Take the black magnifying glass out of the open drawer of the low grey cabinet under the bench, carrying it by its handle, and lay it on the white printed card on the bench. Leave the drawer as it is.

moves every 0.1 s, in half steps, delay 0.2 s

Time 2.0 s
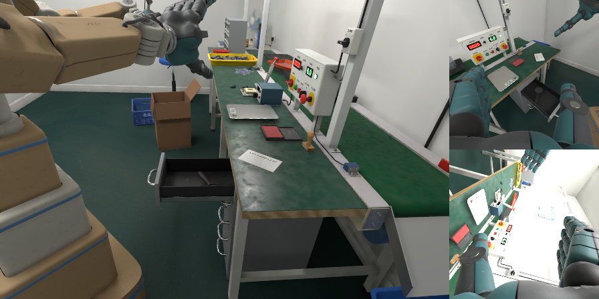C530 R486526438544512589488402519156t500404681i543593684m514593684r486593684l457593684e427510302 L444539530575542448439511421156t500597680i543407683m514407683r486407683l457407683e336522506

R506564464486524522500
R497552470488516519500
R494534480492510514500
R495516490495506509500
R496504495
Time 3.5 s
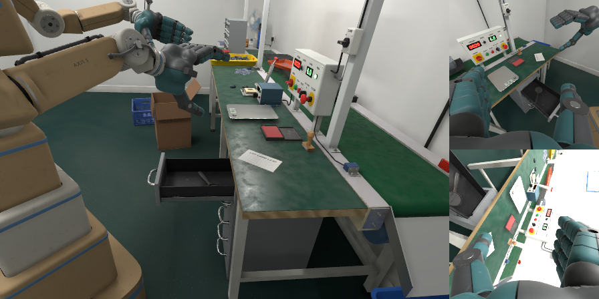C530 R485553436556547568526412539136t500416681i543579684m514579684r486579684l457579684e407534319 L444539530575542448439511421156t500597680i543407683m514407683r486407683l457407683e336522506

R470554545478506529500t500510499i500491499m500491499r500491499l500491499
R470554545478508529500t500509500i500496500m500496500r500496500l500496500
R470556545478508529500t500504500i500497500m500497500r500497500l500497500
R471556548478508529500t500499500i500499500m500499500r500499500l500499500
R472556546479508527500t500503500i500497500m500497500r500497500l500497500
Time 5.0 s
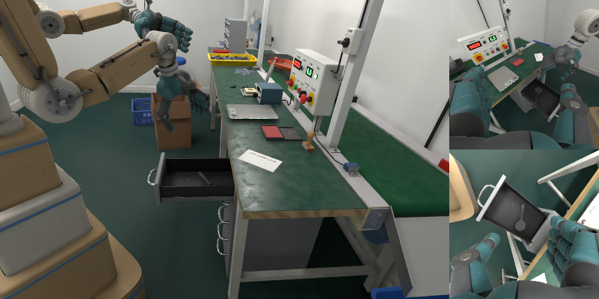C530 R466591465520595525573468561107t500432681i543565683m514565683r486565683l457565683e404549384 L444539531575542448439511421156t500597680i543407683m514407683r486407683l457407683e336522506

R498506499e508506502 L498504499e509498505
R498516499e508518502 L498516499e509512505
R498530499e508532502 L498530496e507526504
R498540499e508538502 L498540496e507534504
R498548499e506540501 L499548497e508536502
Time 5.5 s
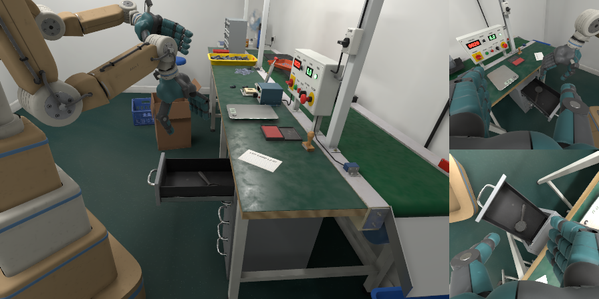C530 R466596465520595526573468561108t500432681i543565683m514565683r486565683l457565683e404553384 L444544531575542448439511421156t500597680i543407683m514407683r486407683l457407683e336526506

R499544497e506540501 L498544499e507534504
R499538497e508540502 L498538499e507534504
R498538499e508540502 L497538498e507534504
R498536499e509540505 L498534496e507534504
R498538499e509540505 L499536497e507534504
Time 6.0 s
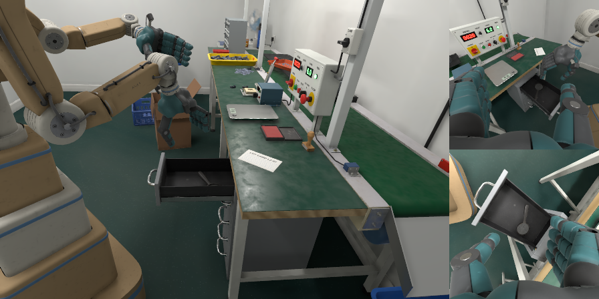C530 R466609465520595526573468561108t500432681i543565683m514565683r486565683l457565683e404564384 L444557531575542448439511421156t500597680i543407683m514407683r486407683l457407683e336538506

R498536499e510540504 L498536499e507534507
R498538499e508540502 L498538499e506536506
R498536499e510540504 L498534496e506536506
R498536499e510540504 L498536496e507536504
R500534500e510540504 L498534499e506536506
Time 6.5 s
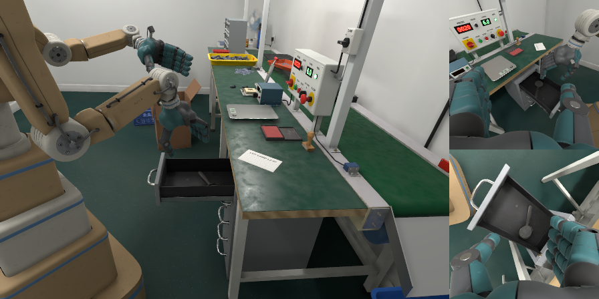C530 R466620465520595526573468561108t500432681i543565683m514565683r486565683l457565683e404576384 L444568531575542448439511421156t500597680i543407683m514407683r486407683l457407683e336550506

R500528500e511540505 L498528499e506534509
R498514499e511530505 L499514497e507524507
hold
hold
hold
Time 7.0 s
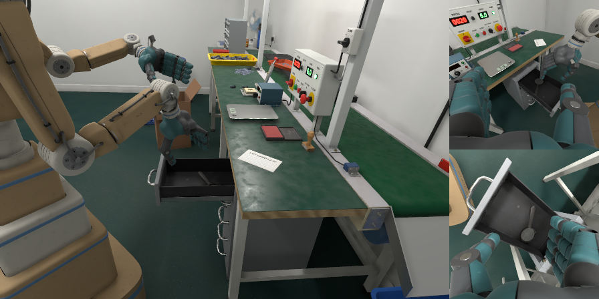C530 R466627465520595526573468561108t500432681i543565683m514565683r486565683l457565683e404585384 L444574531575542448439511421156t500597680i543407683m514407683r486407683l457407683e336559506

hold
L498498499
R503504502499500502500
R514518508494500506500
R524532515488500509500
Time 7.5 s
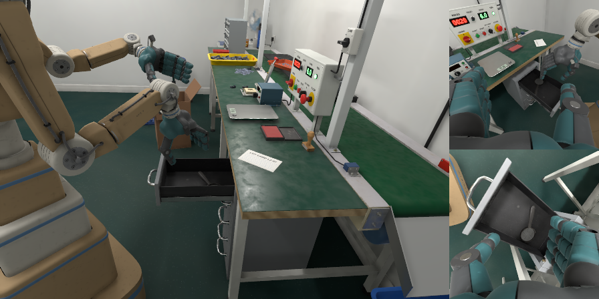C530 R467627465519595525573469561108t500432681i543565683m514565683r486565683l457565683e405584384 L444574531575542448439511421156t500597680i543407683m514407683r486407683l457407683e336558506

R531544522484500511500
R534552525482502515500
R534556525482502515500
R533558523484500511500
R526562516488500509500
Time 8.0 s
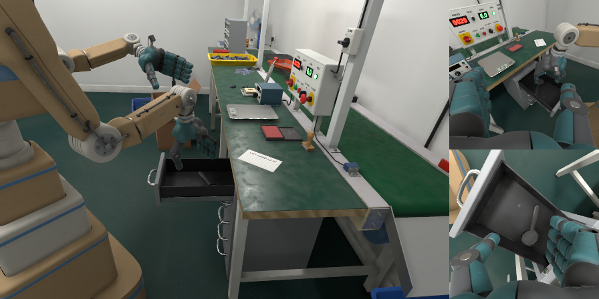C530 R475641471508599509576488564108t500432681i543565683m514565683r486565683l457565683e423578397 L444574531575542448439511421156t500597680i543407683m514407683r486407683l457407683e336558506

R517564510494500506500
R509566505498500503500
R502560501
R500548500
R498532499
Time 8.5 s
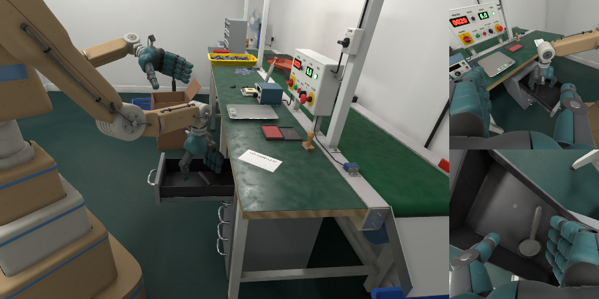C530 R479660474501600501576498565108t500432681i543565683m514565683r486565683l457565683e432571408 L444574531575542448439511421156t500597680i543407683m514407683r486407683l457407683e336558506

R497512498
R497500498
hold
hold
hold
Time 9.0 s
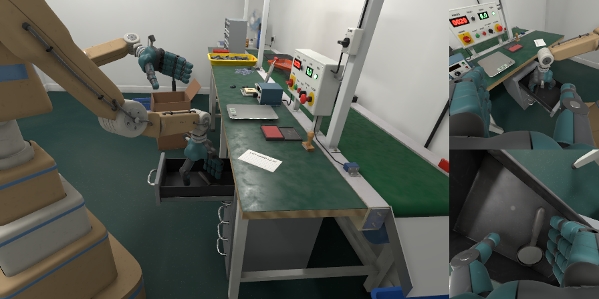C530 R479664474502600502576497565108t500432681i543565683m514565683r486565683l457565683e432570409 L444574531575542448439511421156t500597680i543407683m514407683r486407683l457407683e336558506

hold
R497494498
R495492497
R497494498
hold
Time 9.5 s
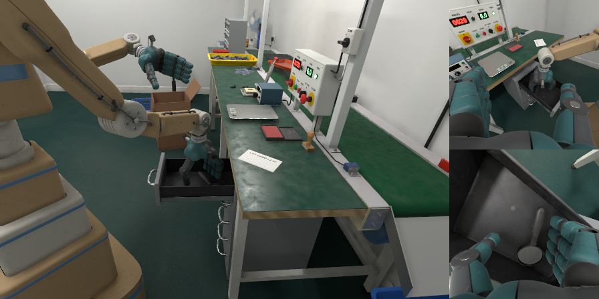C530 R479664474502600502576497565108t500432681i543565683m514565683r486565683l457565683e432571408 L444574531575542448439511421156t500597680i543407683m514407683r486407683l457407683e336558506

hold
R497506498t500501500i500499500m500499500r500499500l500499500
R495518497t500506500i500493500m500493500r500493500l500493500
R497522498t500511500i500488500m500488500r500488500l500488500
R498518499t500511500i500488500m500488500r500488500l500488500
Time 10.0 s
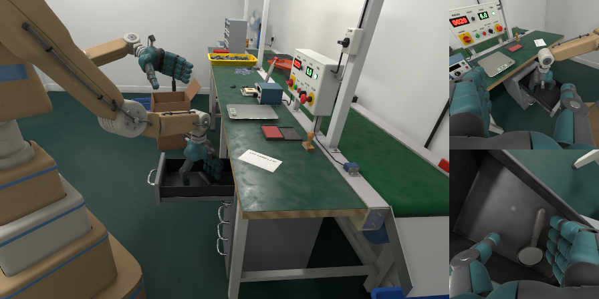C530 R479666474502600502576497565105t500433681i543564683m514564683r486564683l457564683e432570409 L444574531575542448439511421156t500597680i543407683m514407683r486407683l457407683e336558506

R498508499500498500500t500511500i500488500m500488500r500488500l500488500
R495500497500496500500t500511500i500501500m500488500r500488500l500488500
R493496496500496500500t500512500m500488500r500488500l500501500
R493496496500496500500t500512500m500488500r500488500 L498496496
R495496497500496500500t500512500m500488500r500488500
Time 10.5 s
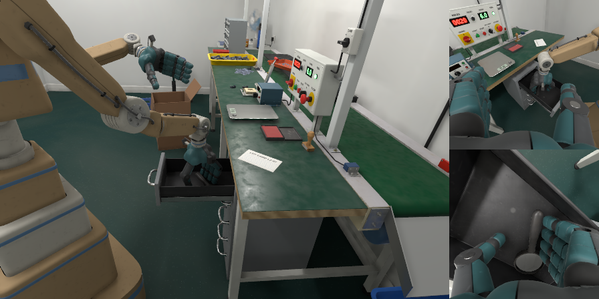C530 R478670474502600502575497567075t500447681i543548684m514548684r486548684l457548684e433569411 L444574531575542448439511421156t500597680i543407683m514407683r486407683l457407683e336558506

R495496497500494500500t500512500i500509500m500488500r500488500l500506500
R493496496500494500500t500512500m500488500r500488500
R493494496500494500500t500513500m500488500r500488500
R493494496499494502500t500512500m500488500r500488500
R493496496499492502500t500506500m500488500r500488500
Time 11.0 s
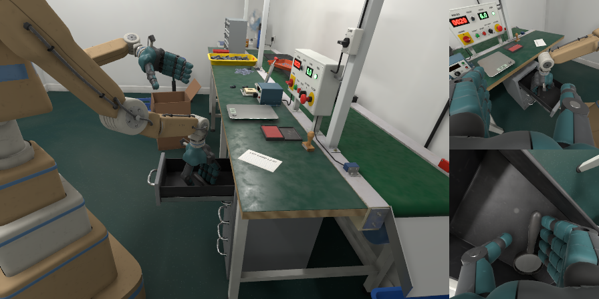C530 R477670474502600502571498570058t500463681i543546684m514546684r486546684l457546684e432569410 L444574531575542448439511421156t500597680i543407683m514407683r486407683l457407683e336558506

R495496497500492500500t500506500m500488500r500488500
R493496496500494500500
R493496496500492500500m500487499r500487499
R493496496500492500500
R493496496499492502500
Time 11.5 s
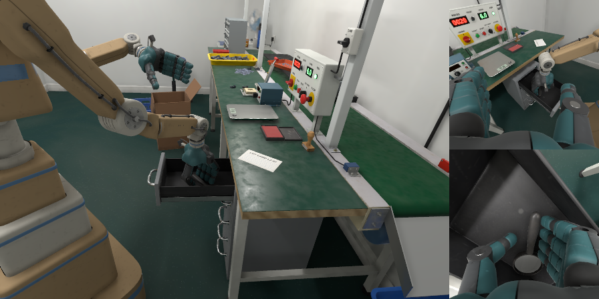C530 R476670473501600501566498575049t500471681i543546684m514546684r486546684l457546684e432570410 L444574531575542448439511421156t500597680i543407683m514407683r486407683l457407683e336558506

R493496496499492502500
R493496496498492499500
R491496495498494499500t500501499i500499499m500499499r500499499l500499499
R491496495499494502500t500506498i500496499m500496499r500496499l500496499
R494496494499492502500t500514495i500493499m500493499r500493499l500493499
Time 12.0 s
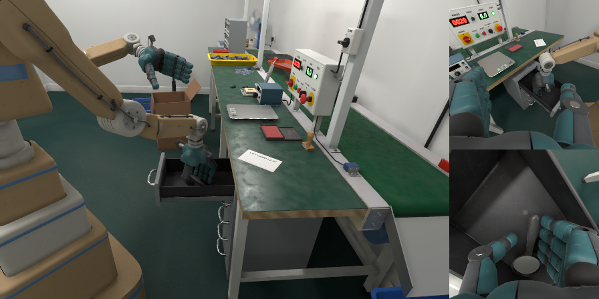C530 R475670473500600500560500580047t500472681i543545684m514545684r486545684l457545684e431570410 L444574531575542448439511421156t500597680i543407683m514407683r486407683l457407683e336558506

R496494495500492500500t500522492i500490499m500490499r500490499l500490499
R495494497500494500500t500495501i500499500m500499500r500499500l500499500
R495496497500494500500t500490503i500496501m500496501r500496501l500496501
R495496497500494500500i500492501m500492501r500492501l500492501
R493496496500494500500i500489500m500489500r500489500l500489500
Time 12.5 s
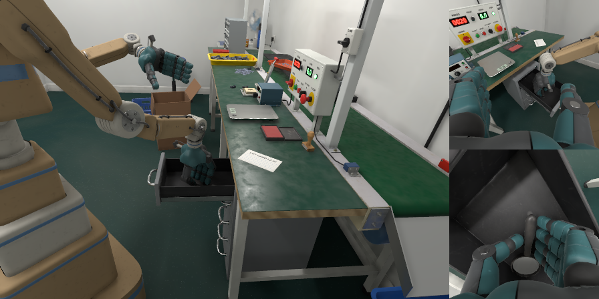C530 R474670472500600500555500584033t500479678i543538683m514538683r486538683l457538683e430571409 L444574531575542448439511421156t500597680i543407683m514407683r486407683l457407683e336558506

R493496496500494500500t500499500i500499500m500499500r500499500l500499500
R495496497499496502500t500510497i500498499m500498499r500498499l500498499
R497494498499496502500t500518493i500495498m500495498r500495498l500495498
R497494498t500496501i500495500m500495500r500495500l500495500
R497496498500498500500
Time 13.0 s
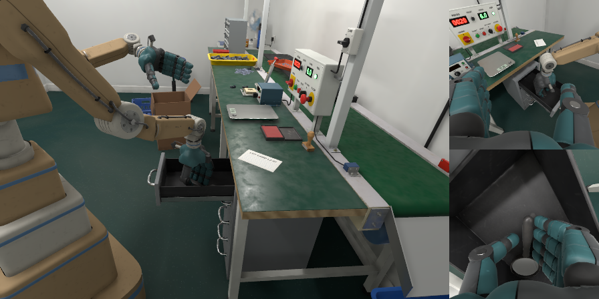C530 R473670472499600499550501586024t500480678i543530683m514530683r486530683l457530683e430571409 L444574531575542448439511421156t500597680i543407683m514407683r486407683l457407683e336558506

R497496498t500489503i500502501m500502501r500502501l500502501
Rt500493502i500498501m500498501r500498501l500498501
Ri500498500m500498500r500498500l500498500
hold
hold
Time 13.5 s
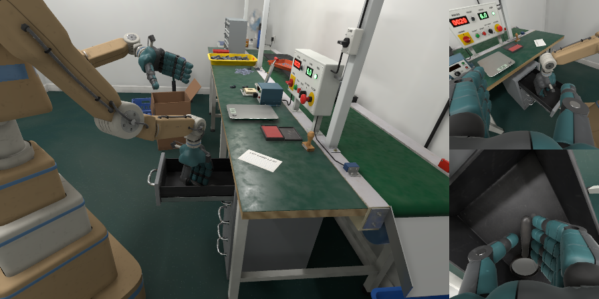C530 R473670472499600499550501587028t500473680i543526684m514526684r486526684l457526684e430571409 L444574531575542448439511421156t500597680i543407683m514407683r486407683l457407683e336558506

R500496496499500497500t500496500i500503500m500503500r500503500l500503500
R503496495498502496500t500494500i500506500m500506500r500506500l500506500
R500502496498502496500t500494500
R499504497499502497500m500503500r500503500l500503500
R498506496
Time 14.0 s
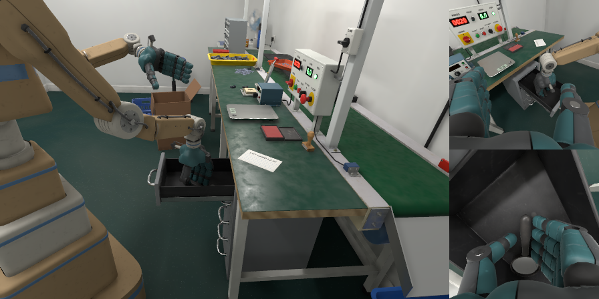C530 R473670471501600498550501586036t500468680i543529683m514529683r486529683l457529683e429571409 L444574531575542448439511421156t500597680i543407683m514407683r486407683l457407683e336558506

Ri500503501
hold
Ri500504501
R498502496
R498496496i500505501
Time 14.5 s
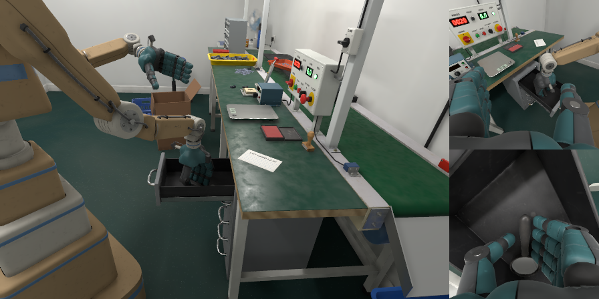C530 R473670471500600499551501586037t500466680i543529683m514529683r486529683l457529683e430571409 L444574531575542448439511421156t500597680i543407683m514407683r486407683l457407683e336558506

R498492496
R498490496i500505501
Ri500503500
Ri500501500
Ri500500501
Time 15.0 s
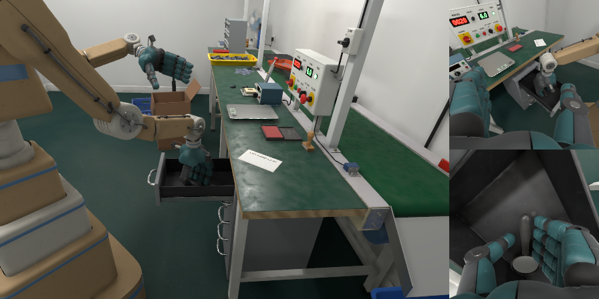C530 R473669471501600498551501586040t500466680i543531683m514531683r486531683l457531683e429572408 L444574531575542448439511421156t500597680i543407683m514407683r486407683l457407683e336558506

Rt500511501i500492501m500492501r500492501l500492501
R498496499t500518498i500485496m500485496r500485496l500485496
Rt500524492i500485496m500485496r500485496l500485496
Rt500524490i500499500m500499500r500499500l500499500
Rt500523489i500487496m500487496r500487496l500487496
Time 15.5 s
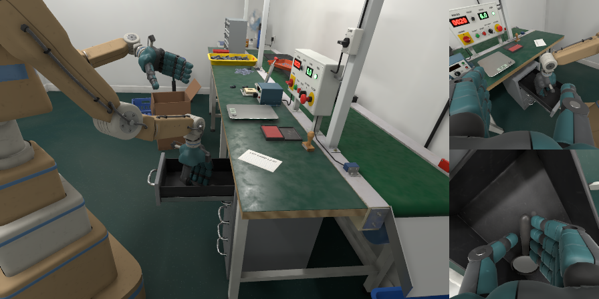C530 R473670471501600498551501586015t500479679i543519681m514519681r486519681l457519681e429572409 L444574531575542448439511421156t500597680i543407683m514407683r486407683l457407683e336558506

Rt500522487i500486494m500486494r500486494l500486494
Rt500521486i500486494m500486494r500486494l500486494
Rt500522486i500491496m500491496r500491496l500491496
Rl500493497
Ri500493498m500493498
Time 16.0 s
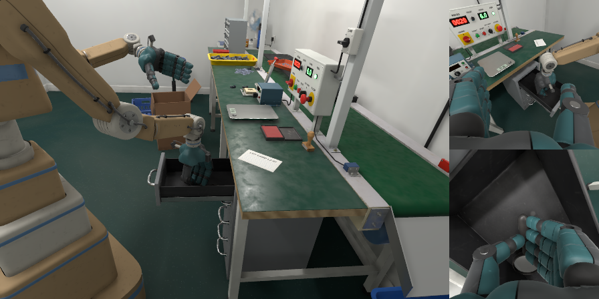C530 R473669471501600498551501586001t500488675i543515680m514515680r486515680l457515680e429572409 L444574531575542448439511421156t500597680i543407683m514407683r486407683l457407683e336558506

Rl500494498
hold
hold
Rt500517490i500494498m500494498r500494497l500495498
Rt500506497i500498499m500498499r500498499l500498499
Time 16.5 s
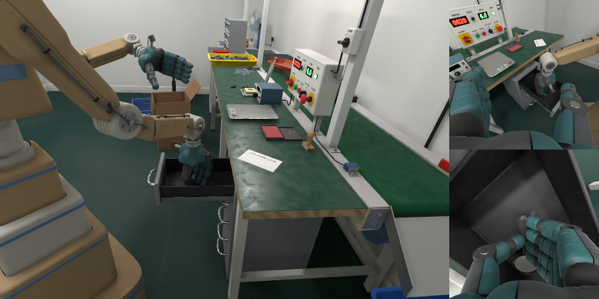C530 R473669471502600498551501586001t500488674i543515680m514515680r486515680l457515680e429572409 L444574531575542448439511421156t500597680i543407683m514407683r486407683l457407683e336558506

Rt500499500i500501500m500501500r500501500l500501500
Rt500499500
Rt500498500i500502500m500502500r500502500l500502500
Rt500497500i500503500m500503500r500503500l500503500
Rt500490502i500508501m500508501r500507501l500507501
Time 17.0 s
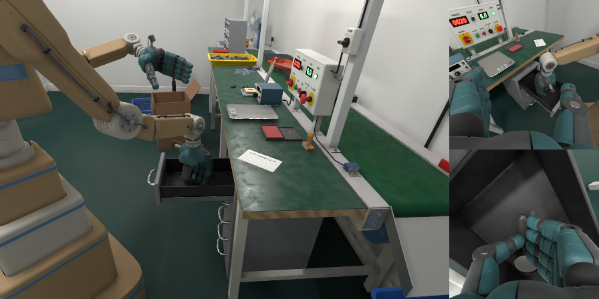C530 R473669471501600498551501586003t500487675i543516680m514516680r486516680l457516680e429572409 L444574531575542448439511421156t500597680i543407683m514407683r486407683l457407683e336558506

Rt500481504i500512502m500515502r500512502l500511502
Rt500483505i500512503m500518504r500511503l500511503
Rt500486504m500513503r500508503l500509503
Rm500505502r500504502
Ri500502501
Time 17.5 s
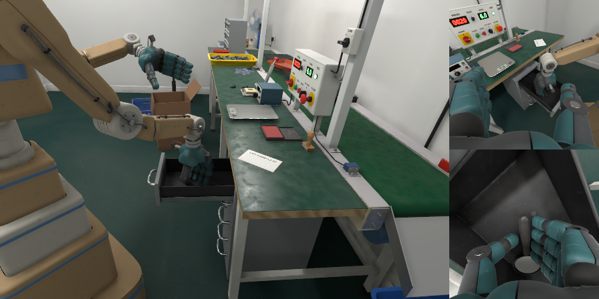C530 R473670471501600498551501586034t500471679i543530683m514530683r486530683l457530683e429572409 L444574531575542448439511421156t500597680i543407683m514407683r486407683l457407683e336558506

Rt500497501r500501500
hold
hold
hold
R499494497500498500500t500499500
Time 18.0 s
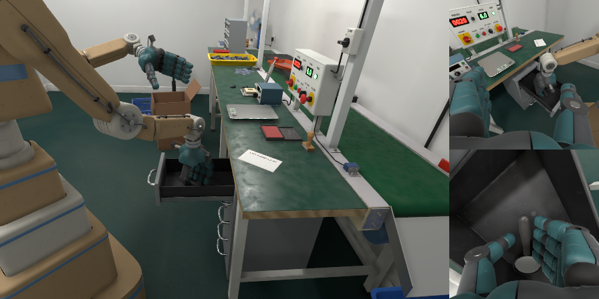C530 R473670471501600498551501586039t500466680i543532684m514532684r486532684l457532684e429572409 L444574531575542448439511421156t500597680i543407683m514407683r486407683l457407683e336558506

R499494497500494500500
R501494498500494500500
R499494497500496500500
hold
R498496499500498500500
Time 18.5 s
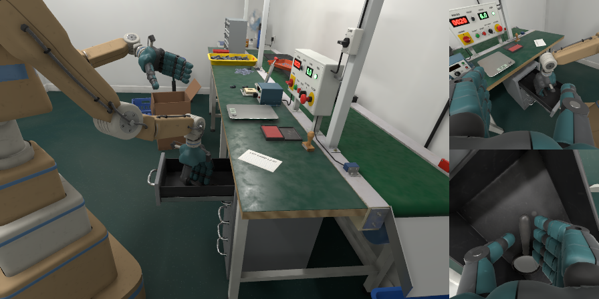C530 R474669471501600498548501588040t500466680i543532684m514532684r486532684l457532684e429572409 L444574531575542448439511421156t500597680i543407683m514407683r486407683l457407683e336558506

R498496499
hold
Rt500511500i500492500m500492500r500492500l500492500
Rt500518498i500485496m500485496r500485496l500485496
Rt500524492i500485496m500485496r500485496l500485496
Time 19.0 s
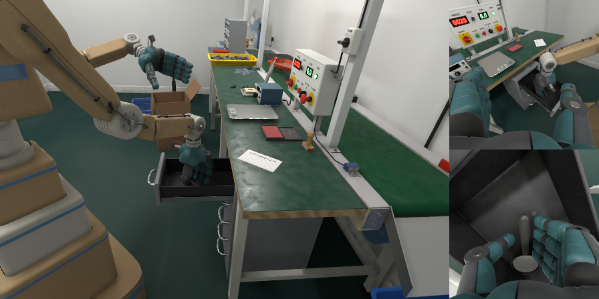C530 R474669471501600498547501588038t500467680i543530684m514530684r486530684l457530684e429572409 L444574531575542448439511421156t500597680i543407683m514407683r486407683l457407683e336558506

Rt500524490i500485495m500485495r500485495l500485495
Rt500523489i500486494m500486494r500486494l500486494
Rt500522488i500486494m500486494r500486494l500486494
Rt500521487i500486494m500486494r500486494l500486494
Ri500486493m500486493r500486493l500486493
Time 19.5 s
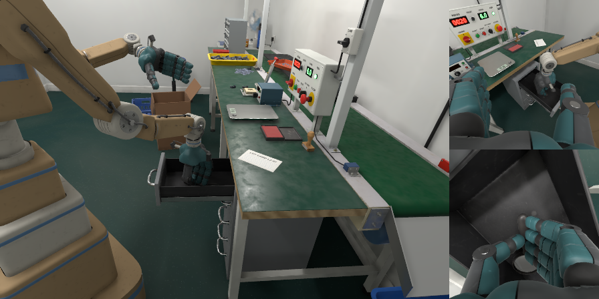C530 R474669471501600498547501588000t500487675i543512678m514512678r486512678l457512678e429572409 L444574531575542448439511421156t500597680i543407683m514407683r486407683l457407683e336558506

hold
Ri500487493m500487493r500487493l500487493
Ri500487493m500487493r500487493l500487493
hold
hold
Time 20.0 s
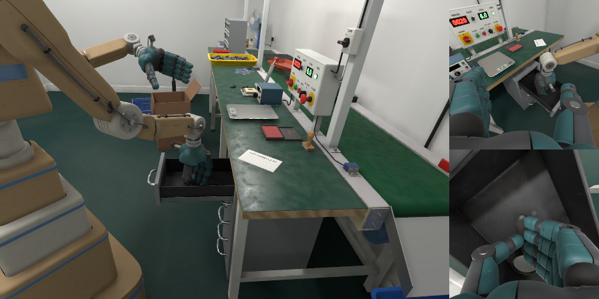C530 R474669471501600498547501588000t500485675i543510677m514510677r486510677l457510677e429572409 L444574531575542448439511421156t500597680i543407683m514407683r486407683l457407683e336558506

R497482498
R495466497
R492448498
R487434499
R478426498501500498500
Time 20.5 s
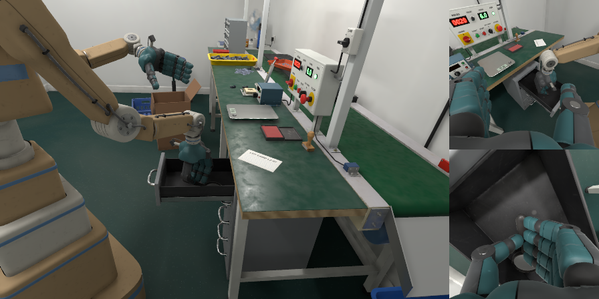C530 R473663471501600498547501588000t500485675i543509677m514509677r486509677l457509677e427574406 L444574531575542448439511421156t500597680i543407683m514407683r486407683l457407683e336558506

R471422494505500496500
R474426489512500491500
R482432484517500487500
R487442483520498486500
R492450486519498488500
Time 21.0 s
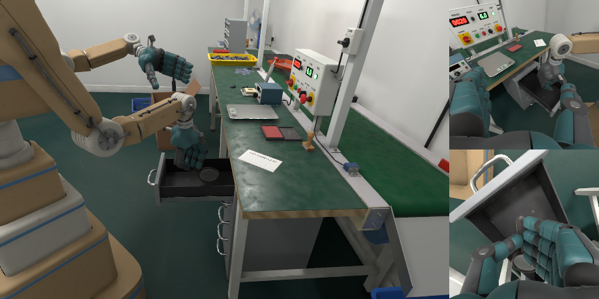C530 R467643469507599508547490588000t500484675i543509677m514509677r486509677l457509677e415581395 L444574531575542448439511421156t500597680i543407683m514407683r486407683l457407683e336558506

R496462488515500491500
R495470492511500493500
R496484495
R498492499501500498500
hold
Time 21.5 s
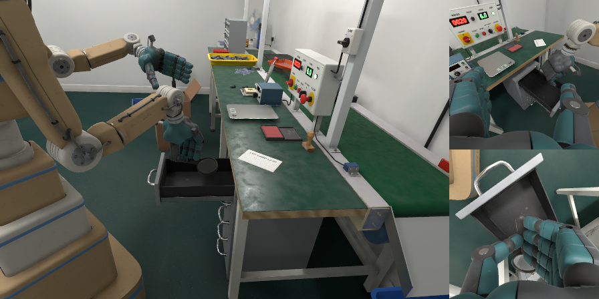C530 R466634466515597521545475586000t500484675i543509677m514509677r486509677l457509677e407584387 L444574531575542448439511421156t500597680i543407683m514407683r486407683l457407683e336558506

hold
hold
R499486497501500498500e505488503 L498486499e507482504
R499468497e505472503 L498468499e507464504
R500454500e507458507 L498452496e507450504
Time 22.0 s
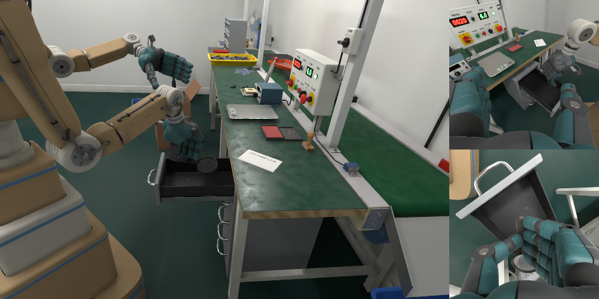C530 R466633466515597521545474586000t500484675i543509677m514509677r486509677l457509677e407583387 L444574531575542448439511421156t500597680i543407683m514407683r486407683l457407683e336558506

R498448499e509454508 L498448496e507446504
R498450499e507456507 L498452499e507448504
R498460499e507458507 L498460499e507450504
R498474499e507462504 L498474499e508458502
hold
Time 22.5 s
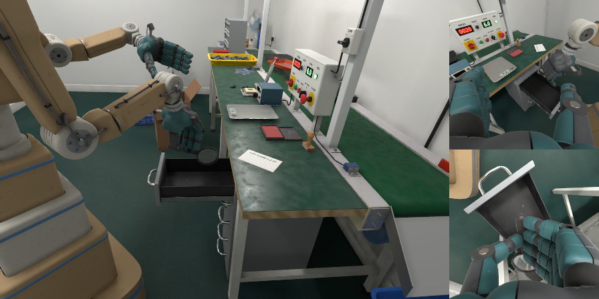C530 R466621466515596521545474585000t500484675i543509677m514509677r486509677l457509677e407572387 L444561531575542448439511421156t500597680i543407683m514407683r486407683l457407683e336546506

L498498496
hold
hold
hold
R499478494
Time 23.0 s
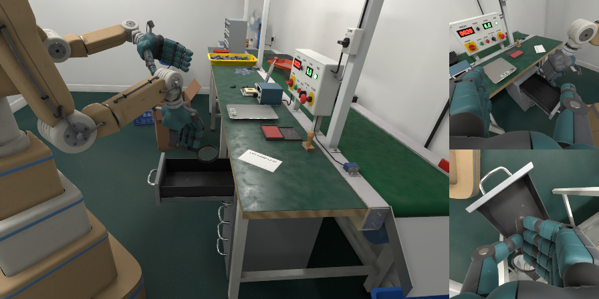C530 R466620466515597521545474585000t500484675i543509677m514509677r486509677l457509677e407570387 L444561531575542448439511421156t500597680i543407683m514407683r486407683l457407683e336544506

R499456494501502498500
R500436493502502497500
R499426490502502497500
R503414488502502497500
R509406485502504497500
